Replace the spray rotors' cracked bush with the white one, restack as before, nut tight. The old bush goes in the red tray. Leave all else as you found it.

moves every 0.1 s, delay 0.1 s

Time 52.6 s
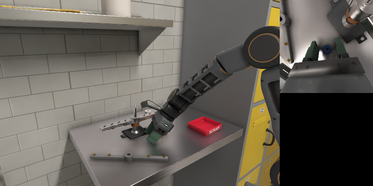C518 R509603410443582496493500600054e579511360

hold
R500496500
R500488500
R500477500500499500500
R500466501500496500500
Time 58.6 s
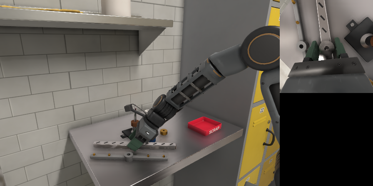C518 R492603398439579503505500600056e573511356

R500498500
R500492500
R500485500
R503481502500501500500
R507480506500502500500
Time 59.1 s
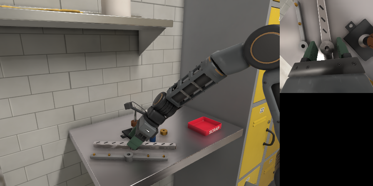C518 R492600398438579503505500600056e575510355

R514480514500506501500
R519480524500510502500
R519481534500513503500
R512483541500515503500
R500490544501516503500
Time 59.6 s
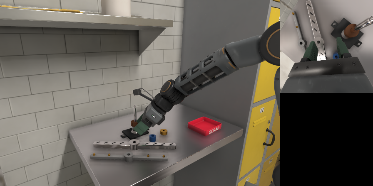C518 R499589408437577512519500598056e582508352

R488498541501514502500
R482509529501509501500
R481516517501505501500
R484515508
R489511504
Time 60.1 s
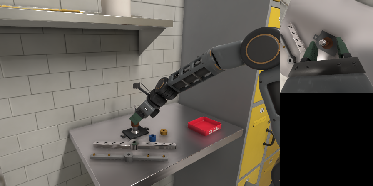C518 R494590426439575526539500592056e575512360

R495506501
hold
R500500500
hold
R500500500500500500460
R500500500500500500460
R500500500500500500460
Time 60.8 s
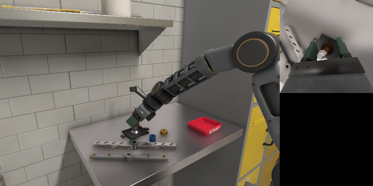C518 R491593427439574526539500592056e572513362

R500500500500500500460
R500500500500500500460
R500500500500500500490
R500499500500500500490
R500491500500500500490
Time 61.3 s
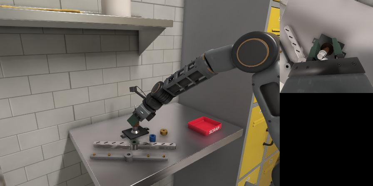C518 R491593427439574526539500592035e572513362

R500481501500500500490
R501470500
R501463500
R500459500
R500461500
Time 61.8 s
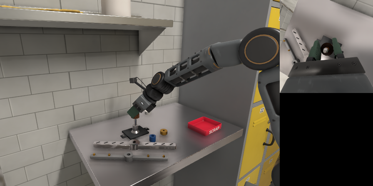C518 R491579427439574526539500592035e577510358

R500466500
R502472500
R509482501
R520491503500502500500
R533501505500505500500
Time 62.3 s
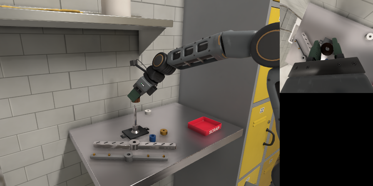C518 R494564428439574527540500592035e581508354

R543508506500508500500
R548513507500510500500
R549516507500510500500
R549518507500511499500
R550519507500511499500
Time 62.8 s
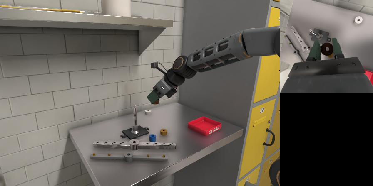C518 R516569431442574535552500585035e590506348

R550520507500511500500
R549520507500511500500
R549520507500511499500
R550520507500511499500
R550520507500511500500
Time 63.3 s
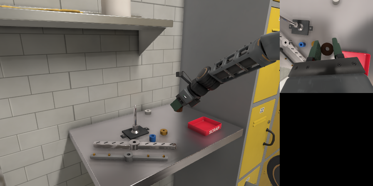C518 R542579434451574546569500573035e595505341

R549519507500511500500
R546518506500510499500
R540516506500508499500
R530512505
R521508503
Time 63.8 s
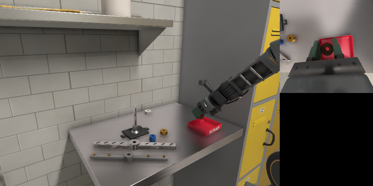C518 R569590437461574554581500558035e597505341

R511504501500501500500
hold
hold
hold
R499507500
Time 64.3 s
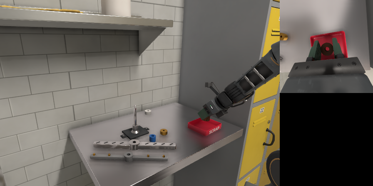C518 R573591437461574555582500557035e597505342

R498514500
R498520500
R499522500
R500519500
R500512500
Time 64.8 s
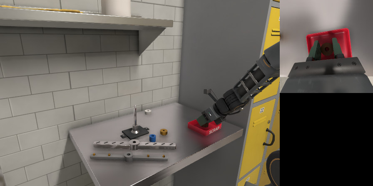C518 R572600437461574555582500558035e596505348

R500506500
hold
hold
R500501500500500500510
hold
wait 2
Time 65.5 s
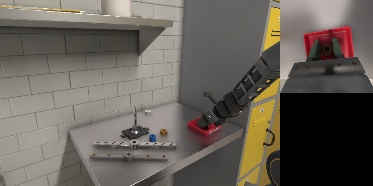C518 R572602437461574555582500558043e596506350

R500498500
R500490500
R500481501
R497476502
R492475505
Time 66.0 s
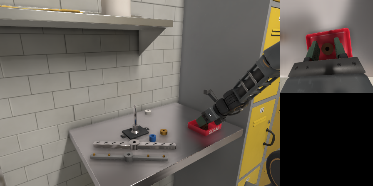C518 R572598437461574555582500558045e596505347

R479481513500498500500
R466489522501497501500
R458497528501496501500
R455500530501496501500
R454503531502496502500
